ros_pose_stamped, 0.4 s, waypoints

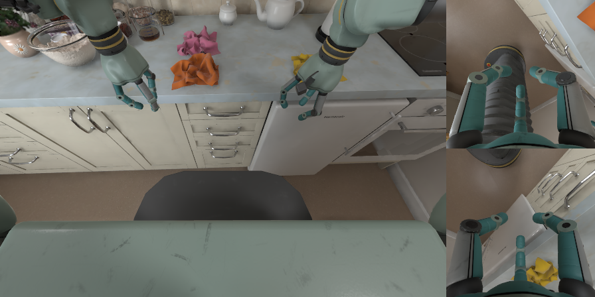R 431 -214 976, 2 9 -100, 97 24 5, 49, tips 0 -33 147, 28 16 147, -28 16 147. L 434 208 991, 0 -9 -100, 96 -27 2, 36, tips 0 26 146, 23 -13 147, -22 -13 146. Base. Head 0 60. Camera 92 0 1326, 50 0 -87, 0 -100 0
right_pose: {position: {x: 0.4307, y: -0.2139, z: 0.9758}, orientation: {x: -0.613, y: -0.788, z: -0.044, w: 0.019}}
right_gripper: {position: 0.0493}
right_thumb: {thumb_x: 0.0000, thumb_y: -0.0334, thumb_z: 0.1469}
right_index: {index_x: 0.0279, index_y: 0.0161, index_z: 0.1470}
right_middle: {middle_x: -0.0281, middle_y: 0.0160, middle_z: 0.1471}
left_pose: {position: {x: 0.4341, y: 0.2080, z: 0.9912}, orientation: {x: 0.795, y: 0.605, z: -0.027, w: 0.033}}
left_gripper: {position: 0.0361}
left_thumb: {thumb_x: 0.0000, thumb_y: 0.0262, thumb_z: 0.1462}
left_index: {index_x: 0.0227, index_y: -0.0128, index_z: 0.1466}
left_middle: {middle_x: -0.0224, middle_y: -0.0130, middle_z: 0.1463}
base: {forward: 0.0000, left: 0.0000, turn_left: 0.000}
head: {pan: -0.002, tilt: 1.046}

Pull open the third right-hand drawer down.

right_pose: {position: {x: 0.4372, y: -0.1451, z: 0.8364}, orientation: {x: -0.636, y: -0.761, z: -0.113, w: -0.059}}
right_gripper: {position: 0.0617}
right_thumb: {thumb_x: 0.0000, thumb_y: -0.0386, thumb_z: 0.1468}
right_index: {index_x: 0.0333, index_y: 0.0191, index_z: 0.1467}
right_middle: {middle_x: -0.0336, middle_y: 0.0189, middle_z: 0.1468}
left_pose: {position: {x: 0.4341, y: 0.2081, z: 0.9907}, orientation: {x: 0.795, y: 0.605, z: -0.028, w: 0.033}}
left_thumb: {thumb_x: 0.0000, thumb_y: 0.0263, thumb_z: 0.1462}
left_index: {index_x: 0.0231, index_y: -0.0129, index_z: 0.1467}
left_middle: {middle_x: -0.0227, middle_y: -0.0133, middle_z: 0.1464}
base: {forward: 0.0000, left: 0.0001, turn_left: 0.000}
